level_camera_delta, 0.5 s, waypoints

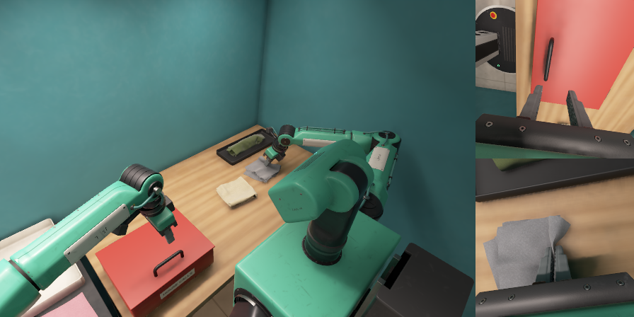R 171 822 1044, -28 93 25, 71 3 70, 4. L -176 628 478, 10 99 11, -70 -1 72, 40. Base. Camera 841, 2 61 79, 100 -3 0

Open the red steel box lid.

R434352431502501498499 L500500500 B500500500
